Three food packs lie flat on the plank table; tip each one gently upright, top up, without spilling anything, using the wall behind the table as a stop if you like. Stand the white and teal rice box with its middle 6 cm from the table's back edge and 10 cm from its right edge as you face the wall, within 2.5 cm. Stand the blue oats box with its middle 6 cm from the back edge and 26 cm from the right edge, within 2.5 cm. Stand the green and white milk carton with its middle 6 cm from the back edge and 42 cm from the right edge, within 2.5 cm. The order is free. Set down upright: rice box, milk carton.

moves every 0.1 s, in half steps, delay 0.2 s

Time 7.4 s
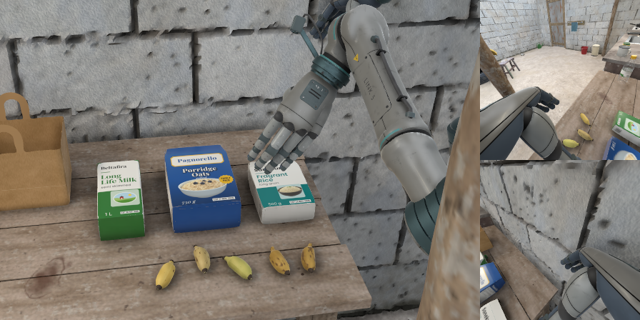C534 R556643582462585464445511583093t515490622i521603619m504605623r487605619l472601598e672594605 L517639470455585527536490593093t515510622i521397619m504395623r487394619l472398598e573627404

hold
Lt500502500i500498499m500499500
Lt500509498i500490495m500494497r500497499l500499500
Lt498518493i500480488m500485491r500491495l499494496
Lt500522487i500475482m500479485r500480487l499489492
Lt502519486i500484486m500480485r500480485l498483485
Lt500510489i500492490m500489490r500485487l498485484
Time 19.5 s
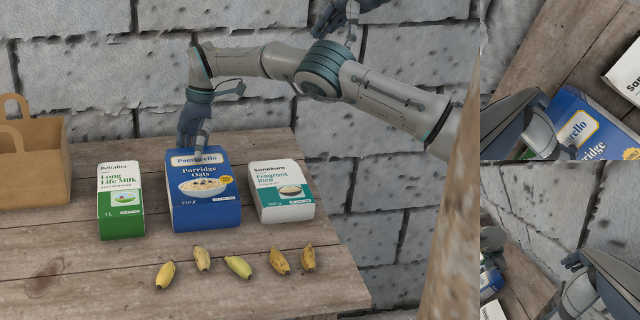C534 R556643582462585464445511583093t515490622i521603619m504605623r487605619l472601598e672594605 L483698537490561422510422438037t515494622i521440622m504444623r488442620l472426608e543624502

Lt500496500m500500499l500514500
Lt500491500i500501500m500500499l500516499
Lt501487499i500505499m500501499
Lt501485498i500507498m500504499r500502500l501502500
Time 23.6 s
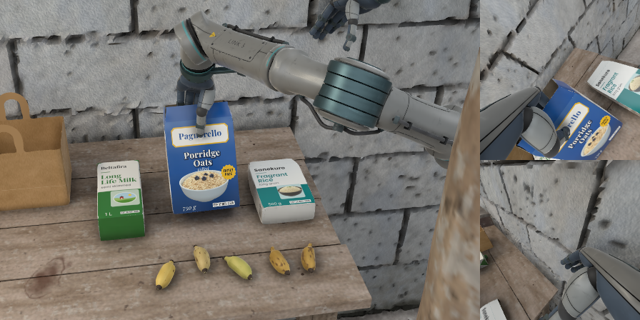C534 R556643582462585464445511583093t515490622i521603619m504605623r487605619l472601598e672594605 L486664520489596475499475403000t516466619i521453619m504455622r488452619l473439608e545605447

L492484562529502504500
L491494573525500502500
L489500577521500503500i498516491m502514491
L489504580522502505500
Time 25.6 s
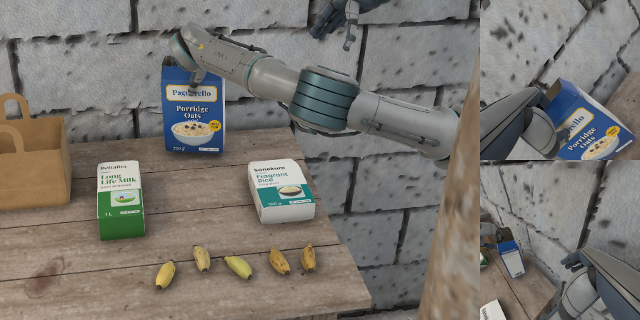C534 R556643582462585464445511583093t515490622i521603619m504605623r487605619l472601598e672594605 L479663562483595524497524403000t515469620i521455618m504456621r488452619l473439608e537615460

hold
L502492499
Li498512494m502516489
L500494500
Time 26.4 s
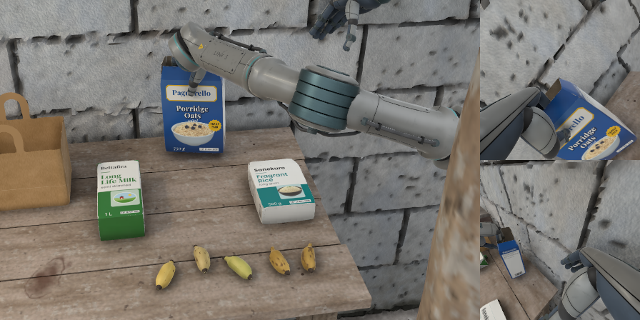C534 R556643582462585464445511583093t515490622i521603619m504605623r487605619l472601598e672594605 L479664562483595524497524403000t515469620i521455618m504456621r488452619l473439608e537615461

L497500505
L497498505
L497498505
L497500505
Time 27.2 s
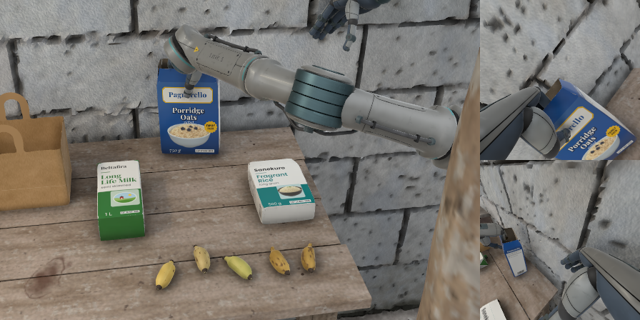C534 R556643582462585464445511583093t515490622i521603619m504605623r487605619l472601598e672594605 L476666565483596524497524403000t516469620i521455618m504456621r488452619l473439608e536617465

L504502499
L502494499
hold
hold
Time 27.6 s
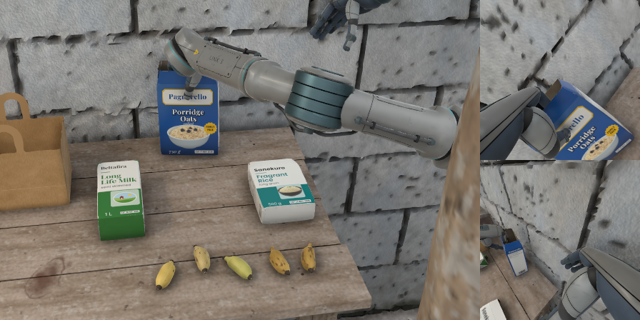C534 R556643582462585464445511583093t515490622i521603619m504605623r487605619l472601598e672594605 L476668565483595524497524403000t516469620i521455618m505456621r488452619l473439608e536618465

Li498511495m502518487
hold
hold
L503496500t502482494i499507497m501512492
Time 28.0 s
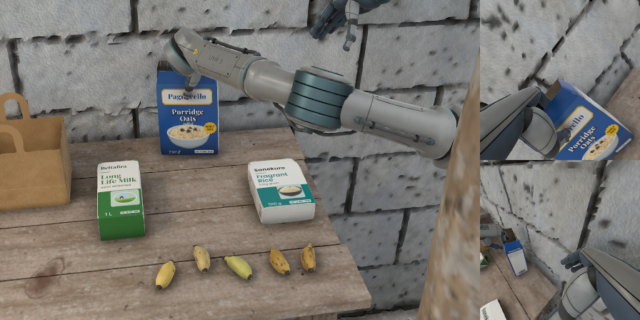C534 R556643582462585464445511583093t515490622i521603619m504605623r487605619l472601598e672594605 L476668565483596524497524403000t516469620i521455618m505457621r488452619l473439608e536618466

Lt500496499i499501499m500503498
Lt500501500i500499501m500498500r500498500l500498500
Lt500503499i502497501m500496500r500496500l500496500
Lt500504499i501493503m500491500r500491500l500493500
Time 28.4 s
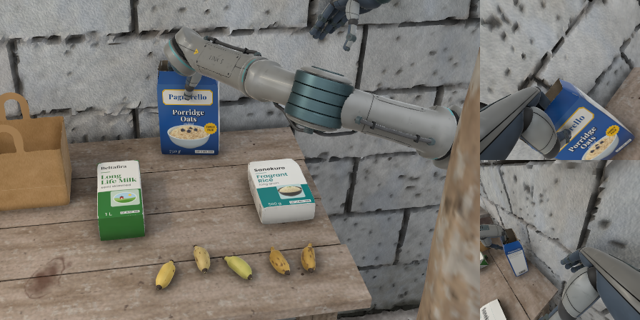C534 R556643582462585464445511583093t515490622i521603619m504605623r487605619l472601598e672594605 L476667565483595525497524403001t516471621i519455618m504456621r488452619l473439608e536618466

Lt500512500i501482504m500476502r500480501l499486500
L500504500t500511501i501479504m500479502r500483500l500491500
Lt499507501i500483502m500486501r500489500l500497500
Lt499497501i500491500m500494500r500495500
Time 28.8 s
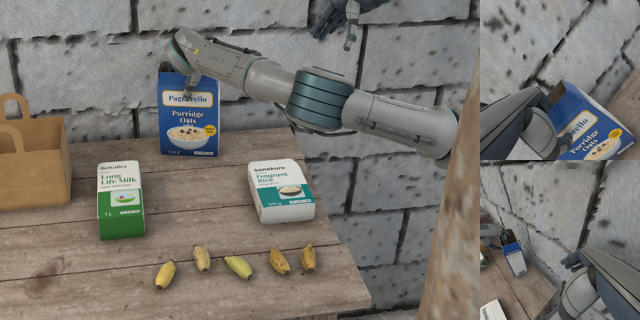C534 R556643582462585464445511583093t515490622i521603619m504605623r487605619l472601598e672594605 L476667565483595525497525403023t516480621i521443622m504440622r488438620l472428608e536618465

Lt500491501
L500500500r500498500
hold
L500496500t500498500
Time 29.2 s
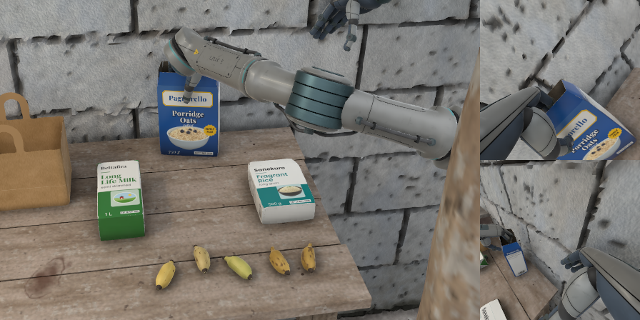C534 R556643582462585464445511583093t515490622i521603619m504605623r487605619l472601598e672594605 L476667565483595525497525403033t515479622i521430623m504430623r488430620l473428608e536618465

L500488500
L500474500
L500454500
L503440500497500500500
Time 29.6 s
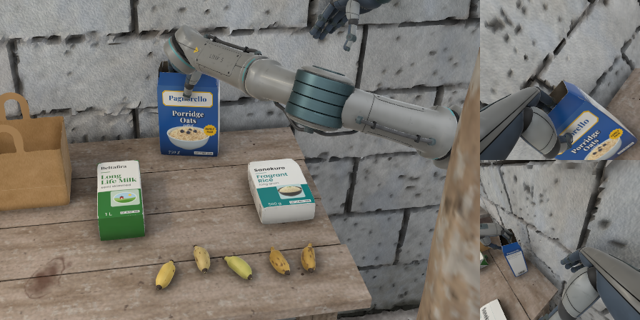C534 R556643582462585464445511583093t515490622i521603619m504605623r487605619l472601598e672594605 L476665565483595525497525403031t515476622i521430623m504430623r488429619l473428608e536618465

L509436498
L522446492493498498500
L552472477483494496500
L578494468474492494500
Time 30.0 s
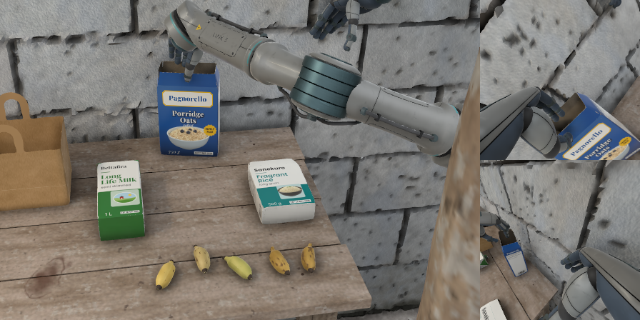C534 R556643582462585464445511583093t515490622i521603619m504605623r487605619l472601598e672594605 L478653565483596523497523403030t515476622i521430623m504430623r488429619l473428608e538613466

L592506464469492492500
L594514465467492492500
L591522468464492491500e535452494
L580530474463492490500e530460511
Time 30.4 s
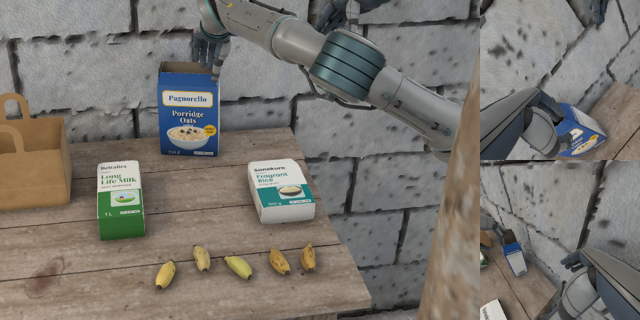C534 R556643582462585464445511582093t515490622i521603619m504605623r487605619l472601598e672594605 L495652557487599504503505400030t515476622i521430623m504430623r488429619l473428608e544601460

L565538481464492488500
L556544489463492490500
L547550497463490490500
L538554502464490491500
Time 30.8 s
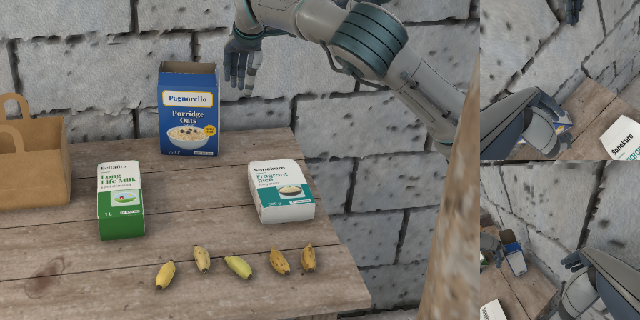C534 R556643582462585464445511583093t515490622i521603619m504605623r487605619l472601598e672594605 L511659551495597477509478403030t515476622i521430623m504430623r488429619l473428608e551592462

L529558504465492490500
L526564506465492490500
L525572508465492490500
L523580509467492492500
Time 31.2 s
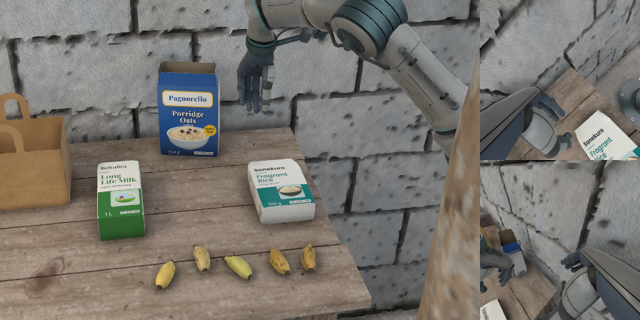C534 R556643582462585464445511583093t515490622i521603619m504605623r487605619l472601598e672594605 L519671550504588452513452413030t515476622i521430623m504430623r488429619l473428608e553590477

L518578509472494495500
L514576507478496495500
L508566504486498496500
L503550503493498498500e490532522
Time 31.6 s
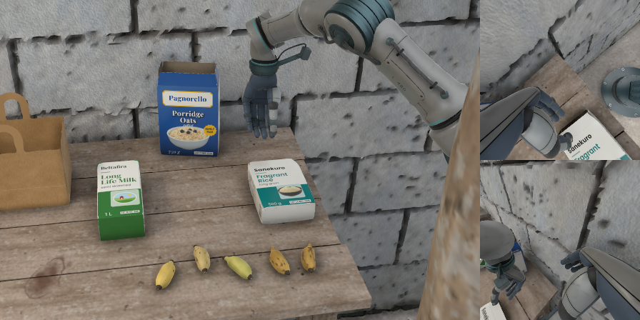C534 R556643582462585464445511583093t515490622i521603619m504605623r487605619l472601598e672594605 L524687552512574433514432428030t515476622i521430623m504430623r488429619l473428608e553597494

L501534502
L500518503
L501508502
hold
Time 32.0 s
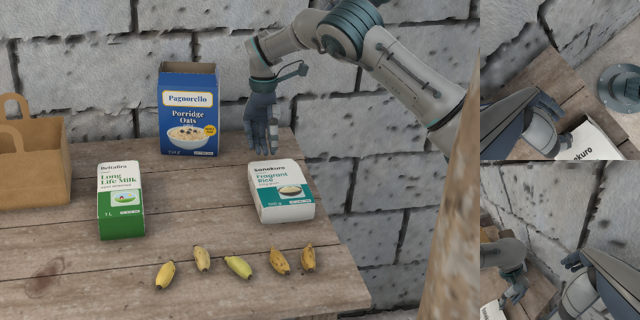C534 R556643582462585464445511583093t515490622i521603619m504605623r487605619l472601598e672594605 L525697552514570430513428432030t515476622i521430623m504430623r488429619l473428608e552604501

hold
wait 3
L497500500
hold
hold
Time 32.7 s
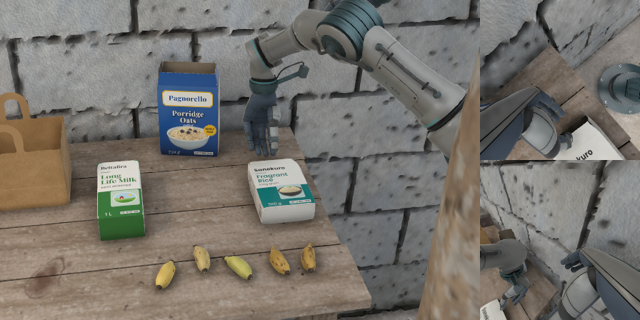C534 R556643582462585464445511583093t515490622i521603619m504605623r487605619l472601598e672594605 L525697552514570430514429431030t515476622i521430623m504430623r488429619l473428608e551604501

hold
L503504497497500500500t500507500i500492501m500492500r500492500l500493499
L504508492494500500500
L504516486490500498500
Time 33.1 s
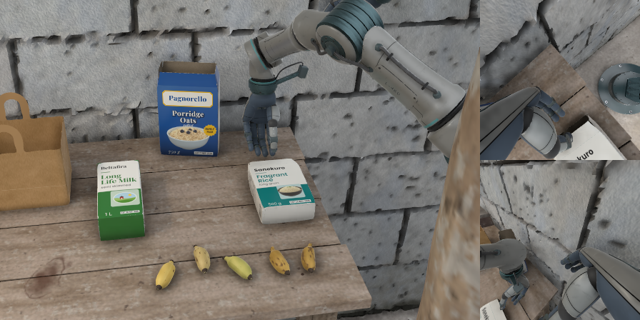C534 R556643582462585464445511583093t515490622i521603619m504605623r487605619l472601598e672594605 L525697552514570430514428431031t515476622i521430623m504430623r488429619l473428608e551604501

L506520479487500498500
L506518474485500497500
L507512471485500497500t500501500
L507506471485500497500
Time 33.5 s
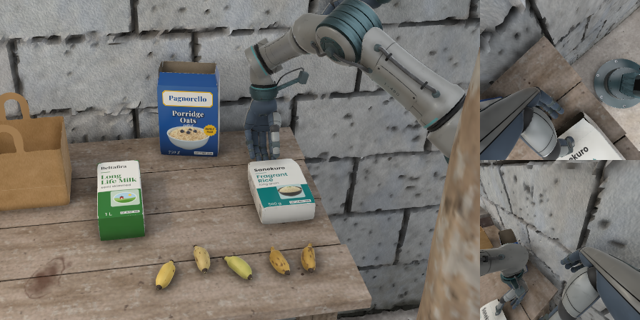C534 R556643582462585464445511583093t515490622i521603619m504605623r487605619l472601598e672594605 L526701548515564424513423437045t515482622i521422624m504422623r487421619l473421607e551606503

L508502469486500496500
L505502472487500498500
L504502473489500499500i500500499
L503502482492500499500
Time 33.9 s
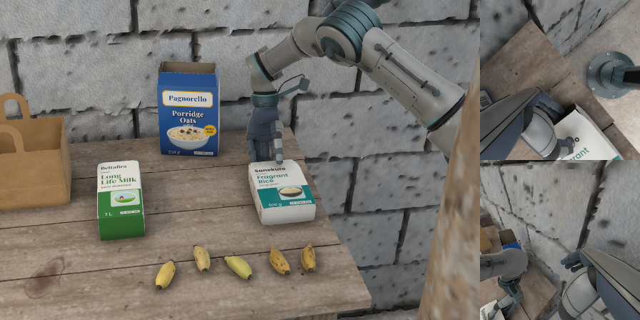C534 R556643582462585464445511583093t515490622i521603619m504605623r487605619l472601598e672594605 L527702542516555418511417446045t515483622i521422624m504422623r487421619l473421607e552607504

L502500487494500500500
hold
L500500497499500498500
hold
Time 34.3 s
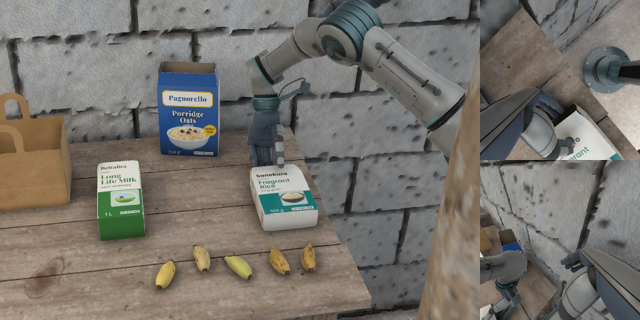C534 R556643582462585464445511583093t515490622i521603619m504605623r487605619l472601598e672594605 L528702538516551415510414451045t515483622i521422623m504422623r487421619l473421607e552607504

Lm500499500
hold
Lm500499500
Lm500501500
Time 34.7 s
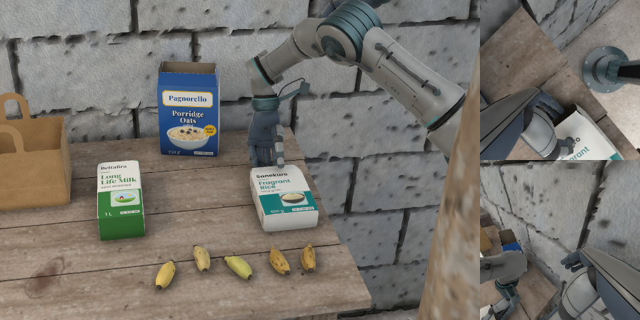C534 R556643582462585464445511583093t515490622i521603619m504605623r487605619l472601598e672594605 L528702538516550415510413451046t515483622i521422623m504421623r487421619l473421607e552607504

L500496500m500501500
L500494497
L502494487
L505494478
L505496475
L505498475
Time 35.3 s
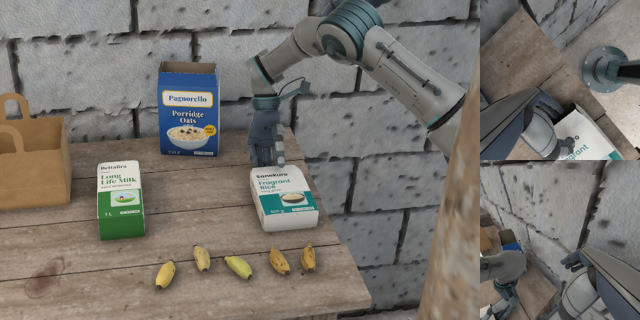C534 R556643582462585464445511583093t515490622i521603619m504605623r487605619l472601598e672594605 L528701537516550415510414451046t515483622i521422623m504422623r487421619l473421607e552606503

L503500482
L501500489
hold
hold
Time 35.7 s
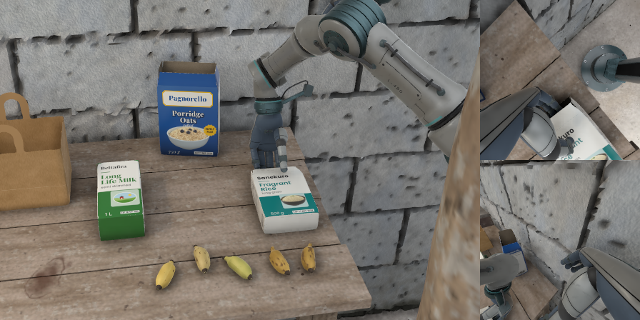C534 R556643582462585464445511583093t515490622i521603619m504605623r487605619l472601598e672594605 L529700532516550415510414451046t515483622i521422623m504422623r487421619l473421607e552602500

hold
Lt500495499i500505500m500505500r500505500l500513501
hold
Lt500495500i500505500m500505500r500505500
Lt500497500m500505500r500505500l500505500
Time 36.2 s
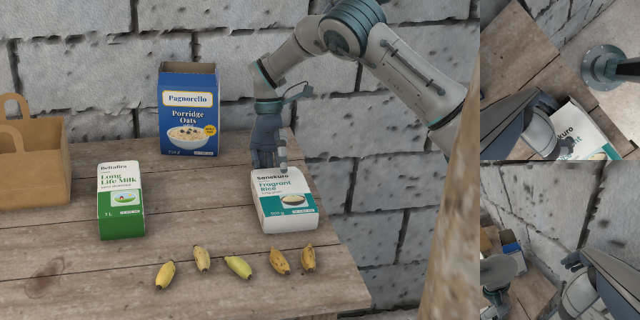C534 R556643582462585464445511583093t515490622i521603619m504605623r487605619l472601598e672594605 L529700531516550415510414451041t515481622i521424623m504424623r487424620l472427608e552602500

Lt500497500i500503500m500505500r500505500l500505500
Lt500496500m500505500r500505500l500505500
Lm500505500r500505500l500503500
Lt500496500i500502500m500505500r500505500l500498500
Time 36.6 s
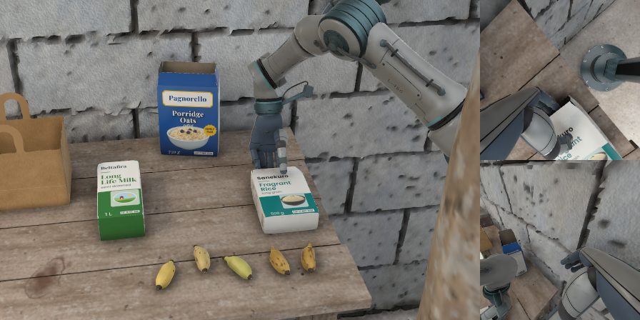C534 R556643582462585464445511583093t515490622i521603619m504605623r487605619l472601598e672594605 L529700531516550415510414451032t515477622i521428623m504431623r488430620l472436608e552602500

Lt500496500m500505500r500505500
Lt499496500i500502500m500505500r500505500l500498500
Lt499496500i500502500m500505500r500505500
Lt500496500m500505500r500505500
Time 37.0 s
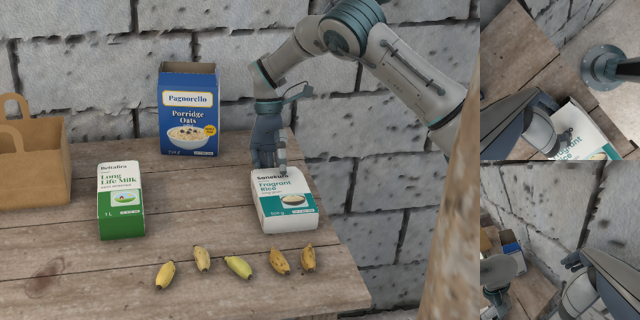C534 R556643582462585464445511583093t515490622i521603619m504605623r487605619l472601598e672594605 L529700531516550415510413451023t516472622i521431623m504437623r488436620l472435608e552602500

Lt500496500i500502500m500505500r500505500
Lt500496500i500497500m500505500r500505500
Lt500501500m500505500r500505500
Lt500501500m500505500r500505500
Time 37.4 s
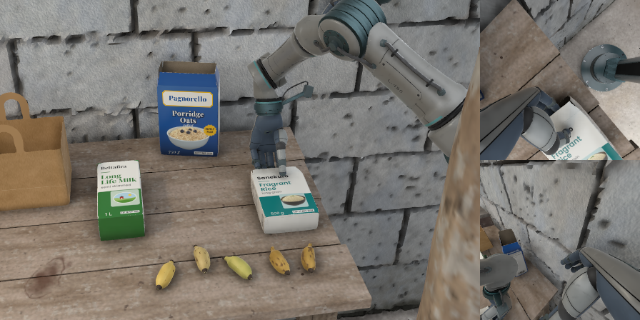C534 R556643582462585464445511583093t515490622i521603619m504605623r487605619l472601598e672594605 L529700531516550415510413451015t515468622i521433623m504443623r488442620l472435608e552602500

Lt501494498i500501500m500500499r500498500l500501500
Lt501486496i499506500m500501499
Lt502479493i499510499m500502498l500501500
Lt502481492i499509498l500502500
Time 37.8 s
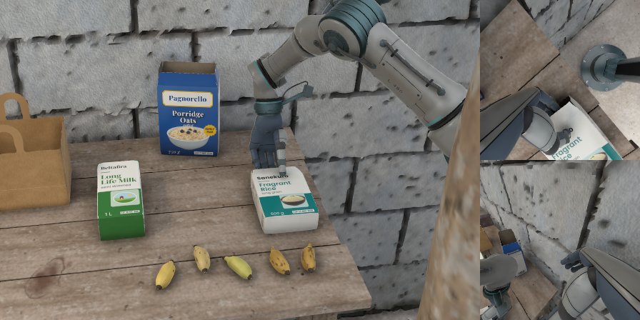C534 R556643582462585464445511583093t515490622i521603619m504605623r487605619l472601598e672594605 L529700531516550415510413451014t515468622i521430623m504447622r487444620l472435608e552602500

L502498499t502481492i500507498m500505498r500503499
L502494496t502482493l501504500
L502484487504502499500t502484494m501507497l501506499
L505470478506502498500l501506499e498474460
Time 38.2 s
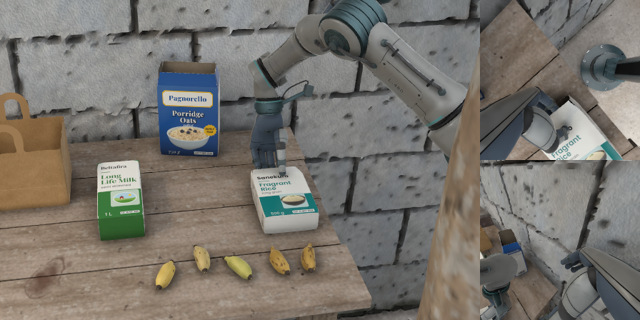C534 R556643582462585464445511583093t515490622i521603619m504605623r487605619l472601598e672594605 L529700531516550415509413451005t515463620i520440621m504446622r487443620l472434608e552602500

L507456468509502495500l501506499
L507448462513504494500i500503500l501501500
L506446458519506492500i500504499m500508496r501502499l501499500
L507448452526508491500t500489496m500509496
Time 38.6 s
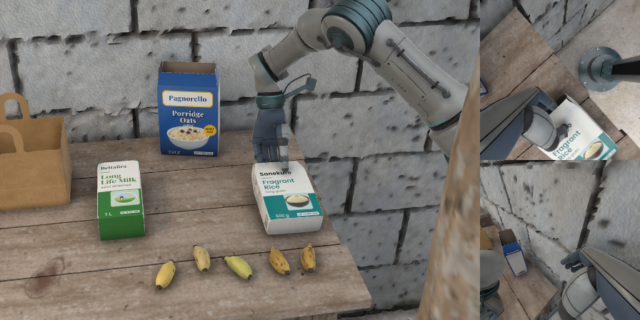C534 R556643582462585464445511582093t515490622i521603619m504605623r487605619l472601598e672594605 L531691525516555418505416445001t516459620i521440621m504446622r487444619l472440607e552594488

L507452455531510490500l500499500
L506458464533512493500m501510496l500499500
L505462478534510497500m501510495
L502462493535506502500e508510404
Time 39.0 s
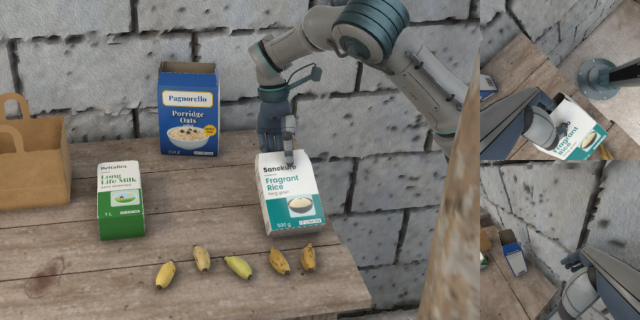C534 R556643582462585463445511582093t515490622i521603619m504605623r487605619l472601598e672594605 L532682517514568428496428431000t516458620i521441621m503447623r488446618l473438608e553589471

L499464508534506506500e508514420
L497464515533504508500e510516431
L495466522535502510500
L493468529535502510500
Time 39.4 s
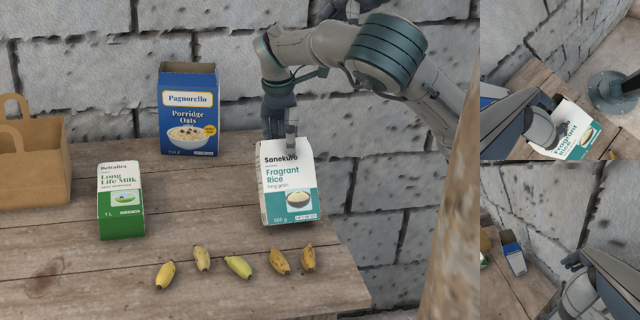C534 R556643582462585464445511582093t515490622i521603619m504605623r487605619l472601598e672594605 L532674517508587451493451413000t516458620i521441621m503448622r488446618l473437608e555591446

L491476542532502510500t499490496i500504500l500499500
L488486560528502508500r499499500
L485496575522502505500i500505499m502509496
L483502582518502506500i500506498m502510496l500499500
